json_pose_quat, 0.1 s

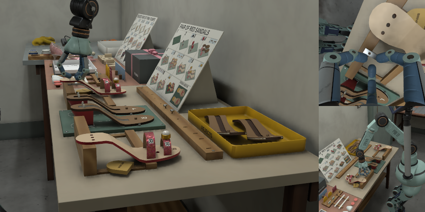R 307 259 85, -18 0 -98, 98 1 -18, 20, tips 0 -18 133, 15 9 132, -15 9 133. Base. Camera 192 -1171 377, 28 92 -27, 96 -28 1
{"arm": {"position": [0.307, 0.259, 0.085], "rotation": [0.064, -0.699, -0.709, 0.060], "gripper": 0.020, "thumb": [0.000, -0.018, 0.133], "index": [0.015, 0.009, 0.132], "middle": [-0.015, 0.009, 0.133]}, "base": [0.000, 0.000, 0.000]}

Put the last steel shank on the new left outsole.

{"arm": {"position": [0.307, 0.259, 0.079], "gripper": 0.019, "index": [0.014, 0.008, 0.132]}}
